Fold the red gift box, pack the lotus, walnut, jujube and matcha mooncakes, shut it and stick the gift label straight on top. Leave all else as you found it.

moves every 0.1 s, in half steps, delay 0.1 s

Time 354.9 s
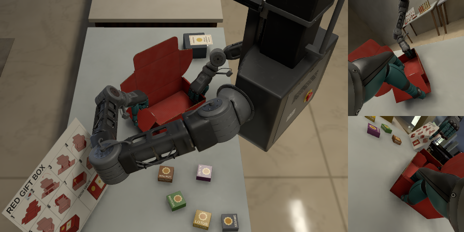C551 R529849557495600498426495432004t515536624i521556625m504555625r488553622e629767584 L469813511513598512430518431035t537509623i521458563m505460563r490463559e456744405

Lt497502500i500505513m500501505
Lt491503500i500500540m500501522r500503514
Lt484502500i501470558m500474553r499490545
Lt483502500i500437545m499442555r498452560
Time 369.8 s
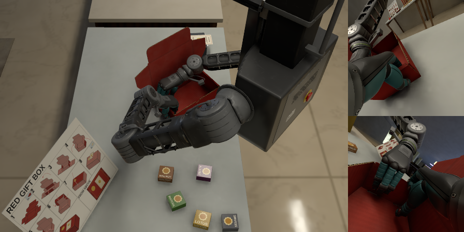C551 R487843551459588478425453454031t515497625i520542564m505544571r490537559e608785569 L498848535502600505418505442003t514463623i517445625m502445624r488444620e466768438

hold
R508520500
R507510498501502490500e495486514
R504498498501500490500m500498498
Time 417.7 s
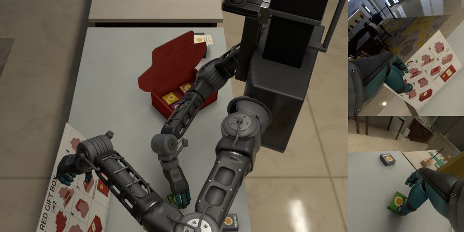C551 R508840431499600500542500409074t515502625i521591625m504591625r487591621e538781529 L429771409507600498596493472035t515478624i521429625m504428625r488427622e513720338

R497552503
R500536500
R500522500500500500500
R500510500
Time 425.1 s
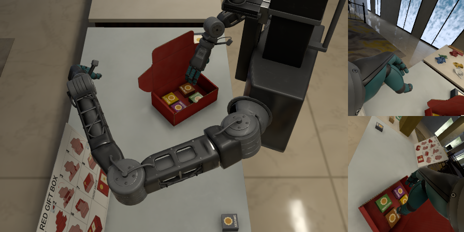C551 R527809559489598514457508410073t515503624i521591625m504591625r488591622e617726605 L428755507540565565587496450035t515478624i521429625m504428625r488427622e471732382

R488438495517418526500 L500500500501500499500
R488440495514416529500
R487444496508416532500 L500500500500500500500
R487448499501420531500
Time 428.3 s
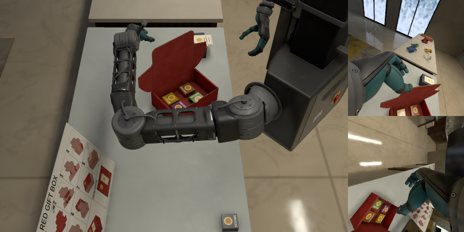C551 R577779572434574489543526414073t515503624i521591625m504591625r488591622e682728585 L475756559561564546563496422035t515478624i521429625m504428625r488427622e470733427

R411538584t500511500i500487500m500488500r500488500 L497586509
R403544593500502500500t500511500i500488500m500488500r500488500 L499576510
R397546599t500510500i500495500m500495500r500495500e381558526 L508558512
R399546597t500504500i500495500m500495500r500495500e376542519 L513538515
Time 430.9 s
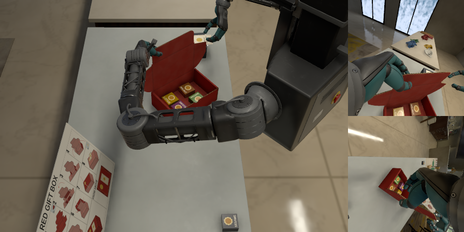C551 R539796608434574490543526414033t515523624i521571625m504571625r488572622e637750594 L483782567562564546562496422019t515472624i521438626m504437625r488437622e472743435

Lt500496500i500506500m500505500r500505500
Lt500496500i500506500m500505500r500505500
Lt500496500i500506500m500505500r500505500
Lt500496500m500505500r500505500
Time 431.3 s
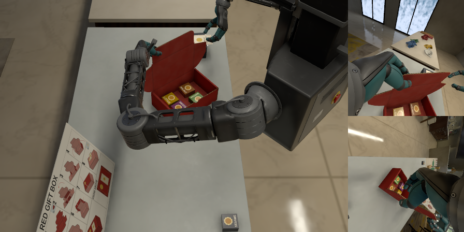C551 R539796608434574490543526414033t515523624i521571625m504571625r488572622e637750594 L483782567562564546562496422008t515468624i521446626m504444625r488444622e472743435

Lt500496500i500503499m500505500r500505500
Lt500496500
Lt500499500i500502499m500501500r500504500
Lt501487496i499509497m500503498r500505500
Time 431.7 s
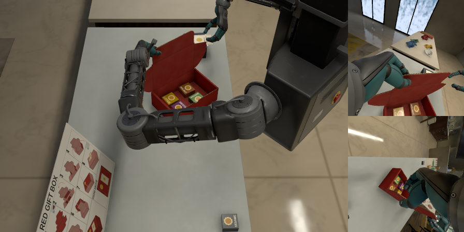C551 R539796608434574490543526414033t515523624i521571625m504571625r488572622e637750594 L483782567562564546562496422001t515465625i521449625m504448626r488448622e472743435

Lt503475489i498516493m501507496r500504498
L500500500t504466483i498520491m501509495r501507497
Lt504467483i497518491r501507496
L501498499504498504500t504467483i495519490m500508495
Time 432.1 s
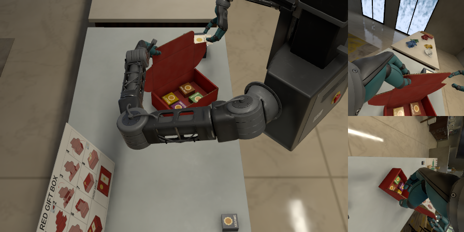C551 R539796608434574490543526414033t515523624i521571625m504571625r488572622e637750594 L483782567562564546562496422000t516463624i523451625m505450625r487450622e472743435

L505500494510498510500i497520490
L509502487522500518500
L515504481532500524500
L520506478539500531500
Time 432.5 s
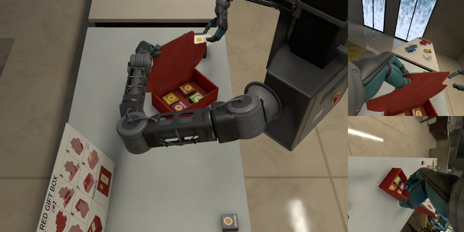C551 R539796608434574490543526414033t515523624i521571625m504571625r488572622e637750594 L484781565555564554562512422000t516462623i521450626m503450624r487452621e472744431

L522510477542502534500i497523488m502508496
L523516478544502535500
L522522479545500537500
L522528479547500538500t501469484i497525487r501501500
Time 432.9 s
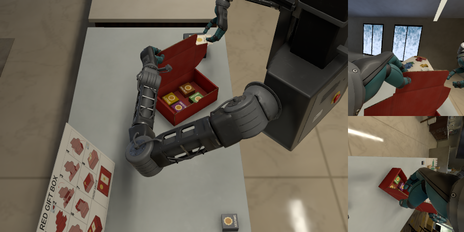C551 R539796608434574490543526414033t515523624i521571625m504571625r488572622e637750594 L488782561541555572554549432000t517461623i522448626m505451624r488454620e479760421

L519534480547500541500
L516542482547498541500e588592497
L514548485547498538500t502470485i497524489r500502499
L512552490547498538500
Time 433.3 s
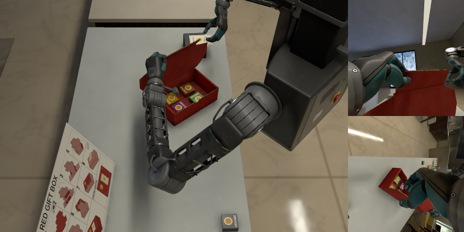C551 R539796608434574490543526414033t515523624i521571625m504571625r488572622e637750594 L490785558528536589535583456000t518460623i521447626m505450625r488453621e496780416

L510550493547498538500
L507548496547498538500
L504546498545500537500i497522489r502507497
L501542501542500534500
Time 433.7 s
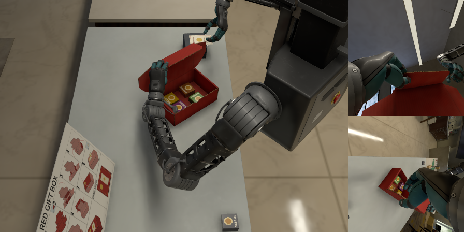C551 R539796608434574490543526413033t515523624i521571625m504571625r488572622e637750594 L492791556520509597509599489000t517461623i522449626m505449625r487451622e507790424

L500540503539500531500
L500536503534500529500
L499530504526500522500
L499522504519500515500
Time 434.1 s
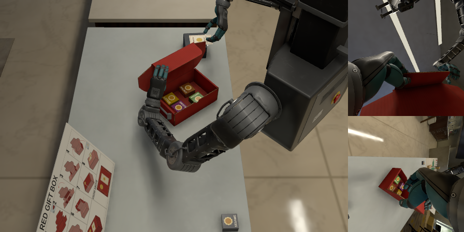C551 R539796608434574490543526414033t515523624i521571625m504571625r488572622e637750594 L492797556521486597486597518000t517461623i521449626m505449625r487450623e510790441

hold
hold
hold
L501500501485500489500t502481492i499513495m500506497r501505497
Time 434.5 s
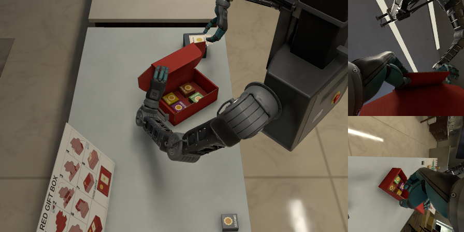C551 R539796608434574490543526414033t515523624i521571625m504571625r488572622e637750594 L492798556522480596481595524000t516461623i521449626m505449625r487450623e510788449

L503490500471500478500t500497499i500502499m500501499r500501500
L504480496459500468500t500502500i500498500m500498500r500498500
L503472497452498461500t500503500i500494501m500497500r500497500
L499466501447498457500t500507500i499490500m500491500r501490499
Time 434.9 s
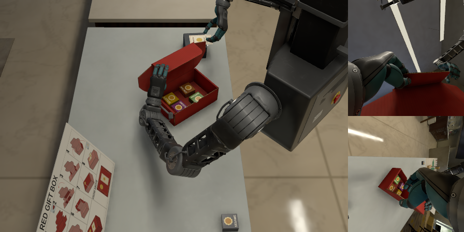C551 R539796608434574490543526413033t515523624i521571625m504571625r488572622e637750594 L492795556520498598497600503001t516463624i521446626m506447625r487448623e510791436

L496464504447500457500t499516500i500482499m500481499r500477499
L491464497450500459500t499512500i500486499m499481499r501480499
L483460486453498462500t499507501i500490499m499489500r500490499
L475454468458498466500i500498500m499499501r500500499
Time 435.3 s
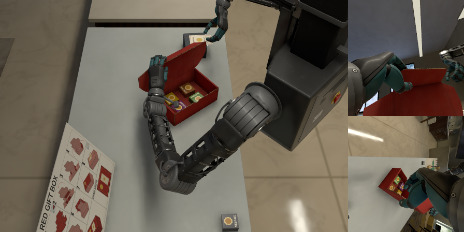C551 R539796608434574490543526413033t515523624i521571625m504571625r488572622e637750594 L491789556523524594523593470030t515475624i521431626m505430625r487428622e504787419

L470448456462500470500
L466444452468500473500
L466446460471502478500i500501500
L474466478476508488500
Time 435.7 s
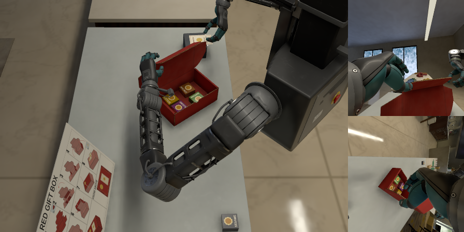C551 R539796608434574490543526413033t515523624i521571625m504571625r488572622e637750594 L485778547532545583544571445034t515477625i521428626m504429626r488428621e491772406

L477486495480514498500
L479498502485518502500
L482500502486520506500e457412526
L482502502485524510500e466422531
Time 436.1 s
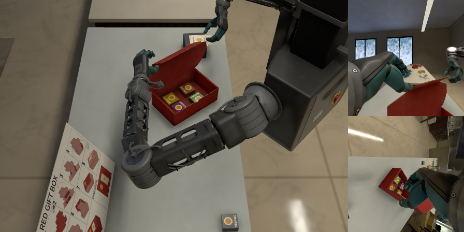C551 R539796608434574490543526413033t515523624i521571625m504571625r488572622e637750594 L481776545540555574540562432033t515477625i521429626m504429626r488428621e478750405

L485502502485528510500e472432539
L485502505485530510500e478446545
L483506509482542519500e481454559
L482510511478558529500
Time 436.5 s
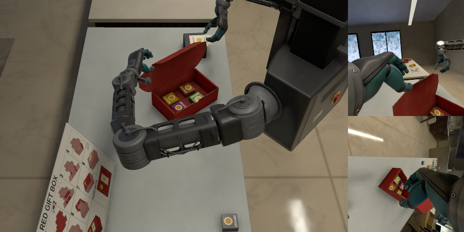C551 R539796608434574490543526414033t515523624i521571625m504571625r488572622e637750594 L477777545549567556518556419033t515477625i521429626m504429626r488428621e472736413

L478510512477570539500
L478510512480576545500
L485514510490580548500
L489516512499582551500
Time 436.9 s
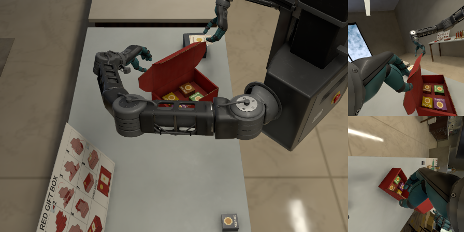C551 R539796608434574490543526414033t515523624i521571625m504571625r488572622e637750594 L473780546546587520459540418033t515477625i521429626m504429626r487428621e469727434

L490520510506584552500
L492520509513584553500
L493522504523584549500
L493524502531582543500
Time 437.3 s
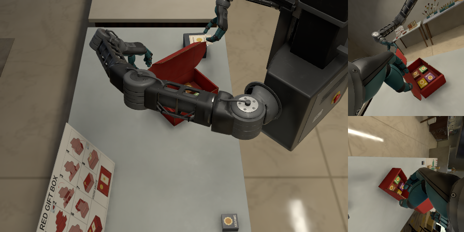C551 R539796608434574490543526414033t515523624i521571625m504571625r488572622e637750594 L469784547520598506414521454033t515477625i521429626m504429626r487428621e475725458

L492524500538578538500
L489522500542574531500
L486524498545570522500
L486524498544564514500
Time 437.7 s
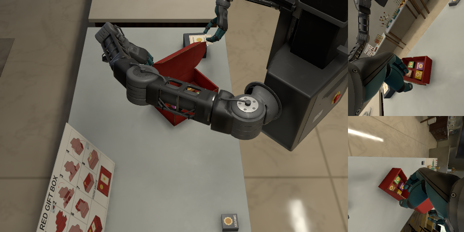C551 R539796608434574490543526414033t515523624i521571625m504571625r488572622e637750594 L466789548501595531402495518033t515477625i521429626m504429626r487428621e476724462

L484524499541558508500
L483520501540552504500
L484520499537544499500
L484516499531536496500
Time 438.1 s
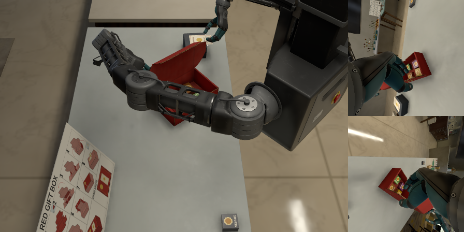C551 R539796608434574490543526414033t515523624i521571625m504571625r488572622e637750594 L463793548515582555417479552033t515477625i521429626m504429626r487428621e476728461

L492510500520524496500
hold
hold
hold
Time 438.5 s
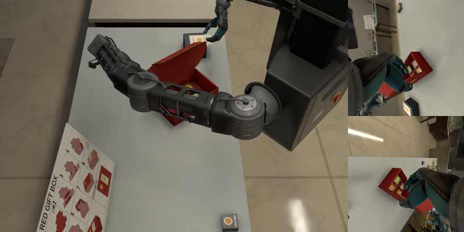C551 R539796608434574490543526414033t515523624i521571625m504571625r488572622e637750594 L462795549525574562425475561033t515477625i521429626m504429626r487428621e477732462

R486528492 L516528507
R473552485 L532556516
R472554480 L535556516
R481536485 L523536513
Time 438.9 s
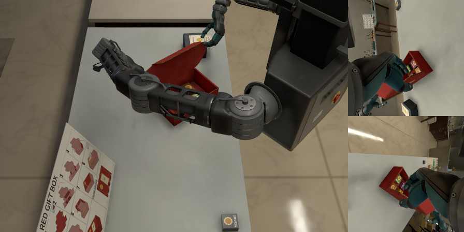C551 R535803606434574490543526414033t515523624i521571625m504571625r488572622e634752593 L466802551525575562425475561033t515477625i521429626m504429626r488428621e478735463

R486522492 L512522511
R490514493 L507514507e505500510
L504506504
L501502501
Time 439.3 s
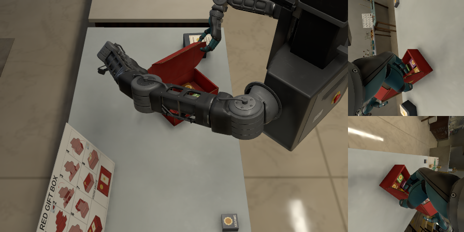C551 R533808604434574490543526414033t515523624i521571625m504571625r488572622e631755592 L469807552525575562425475561033t515477625i521429626m504429626r487428621e480737465

hold
hold
Rt500505500i500496500m500495500r500495500 Lt500494500i500506500m500506500r500504500
R500500500
Rt500505500i500496500m500495500r500495500 Lt500494500i500506500m500506500r500504500
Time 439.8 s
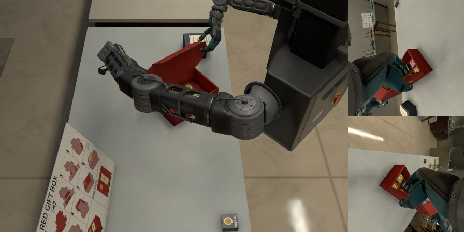C551 R533808604434574490543526414033t515523624i521571625m504571625r488572622e631755592 L469807553525575562425475561033t515477625i521429626m504429626r488428621e480737466

Rt500505500i500496500m500495500r500495500 Lt500495500i500506500m500506500r500504500
Rt500504500i500496500m500495500r500495500 Lt500495500i500506500m500506500r500504500
Rt500504500i500496500m500495500r500495500 Lt500495500i500506500m499506500r500504500
Rt500504500i500496500m500495500r500495500 Lt500495500i500506500m499506500r500504500
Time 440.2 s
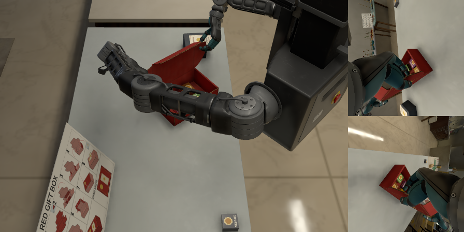C551 R533808604434574490543526414018t515531624i521565625m504562625r488564622e631755592 L469807553525575562425475561015t515468625i521439626m505439626r488435621e480737466

Rt500504500i500496500m500495500r500495500 Lt500494500i500507500m500506500r500504500
Rt500505500i500496500m500495500r500495500 Lt500494499i500507499m500506499r500504500
Rt500505500i500496500m500495500r500495500 Lt500494499m500505499r500504500
Rt499505500i500496500m500495500r500495500 Lt501487496i499508497m500504498r500512500
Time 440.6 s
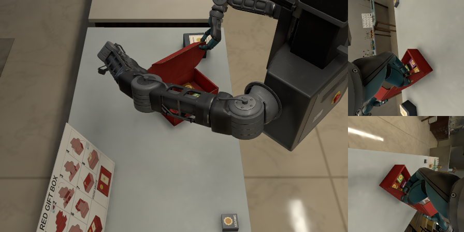C551 R533808604434574490543526414007t516535625i521560625m504556625r488557622e631755592 L469807553525575562425475561003t515463625i521446626m504445626r488440621e480737466

Rt499500500i500496500m500499500r500495500 Lt503475489i498515493m501507496
Ri500496500 Lt504466482i498521490m501510494r500508500
Ri500495500r500499499 Li499521489r501505498
Rt500503499i500497500m500498499r500499499 Li499522489m501510495r501506497
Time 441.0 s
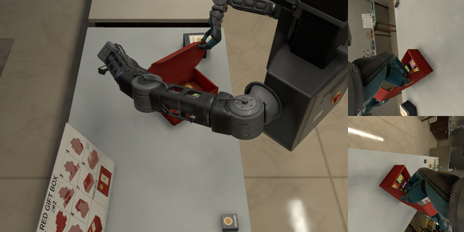C551 R533808604434574490543526414003t515536625i521555625m504555626r488552622e631755592 L469807552525575562425475561000t515460624i520446626m504447625r487449622e480737466

Rt502516495i500494498m500495498r500498499
Rt504529488i499488494m501492496r500497499 Lr501505498
Rt505535482i499482490m501490494r501495498
Ri499481490m501489494
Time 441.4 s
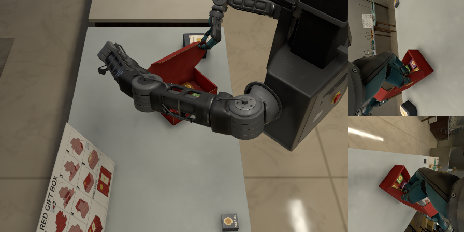C551 R533808604434574490543526414000t515539624i521554626m504553625r488551621e631755592 L469807553525575562425475561000t516460624i522447626m505448625r487450622e480737466

R501500499497506497500t504532483i500480490r501495498 L501500499499494499500
R505498494496514496500t504531484 L505498494496486496500
R509498487490528493500 L511498488491472492500
R512500478484540491500 L518498484488462486500
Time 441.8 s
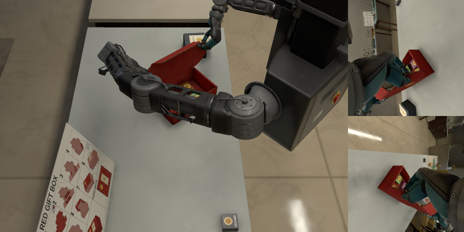C551 R533808603435575491540524411000t515541624i519554625m505553625r488551621e632755592 L469807552523575562422477558000t516460624i522447625m505448625r487450622e479737464

R512500473480546492500 L525500482487454482500
R510500471479548494500e554504498 L528498485488452481500
R506500470476548497500 L529500486491450478500i497520490r501507497
R503500470474548498500 L531500490494450478500
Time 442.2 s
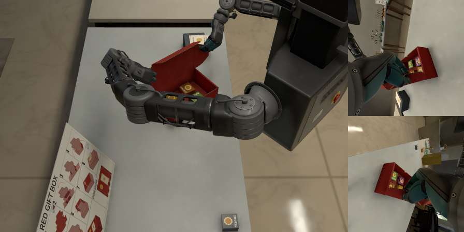C551 R535808599438578501511511401000t515540624i519553625m505553625r488552622e641756591 L474807549513579560406490533000t516460624i522448625m505448625r487449622e474737453

R500500467475550501500 L531500493496450477500
R496502466476550505500i500482491r501492496 L532500497499452475500m500509495r502509496
R493502469478548506500 L533500500502452474500
R491502472478546509500 L530502503505454477500e497508453
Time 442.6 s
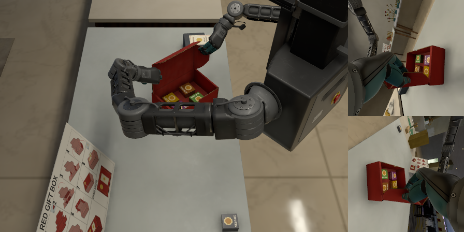C551 R535807594439579509480496402000t514541624i519553625m505553625r488553622e652758589 L478807548505579561400504502000t515459624i521448625m505447625r486448623e472738440

R488504472481544512500 L529502507508454480500
R483504474482544513500 L527502509509454481500t503470484r503511495
R482506478488544510500e521492498 L524502509508456486500
R484506482493542507500 L520500511507460490500
